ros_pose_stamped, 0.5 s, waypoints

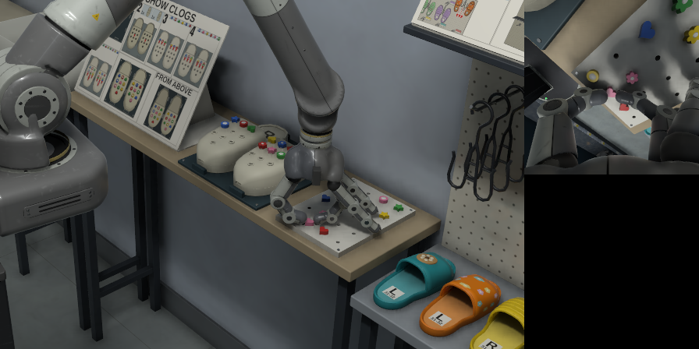R 554 -124 7, 0 0 -100, 84 -55 0, 11, tips 0 -18 158, 30 125 157, 0 16 161, -30 122 159. Camera -350 -1234 941, 50 71 -50, 83 -56 4
pose: {position: {x: 0.5542, y: -0.1245, z: 0.0071}, orientation: {x: 0.879, y: 0.476, z: 0.001, w: 0.001}}
gripper: {position: 0.0115}
thumb: {thumb_x: 0.0000, thumb_y: -0.0184, thumb_z: 0.1581}
index: {index_x: 0.0303, index_y: 0.1247, index_z: 0.1569}
middle: {middle_x: 0.0000, middle_y: 0.0164, middle_z: 0.1606}
ring: {ring_x: -0.0303, ring_y: 0.1222, ring_z: 0.1593}

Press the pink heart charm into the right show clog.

pose: {position: {x: 0.5541, y: -0.1246, z: 0.0070}, orientation: {x: 0.879, y: 0.476, z: 0.001, w: 0.001}}
gripper: {position: 0.0000}
thumb: {thumb_x: 0.0000, thumb_y: -0.0167, thumb_z: 0.1563}
index: {index_x: 0.0303, index_y: 0.1158, index_z: 0.1642}
middle: {middle_x: 0.0000, middle_y: 0.0105, middle_z: 0.1581}
ring: {ring_x: -0.0303, ring_y: 0.1146, ring_z: 0.1653}
